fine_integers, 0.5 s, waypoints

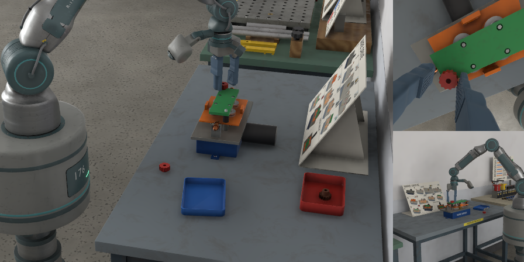R 482 336 146, 0 1 -100, -65 -76 0, 40. Base. Camera 867 -1450 941, -22 86 -46, 97 25 2
48173,33620,14626,-29428,10824,79,4032,0,0,0

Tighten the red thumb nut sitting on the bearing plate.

49813,33613,14544,-30879,-5819,0,32,0,-20,-1
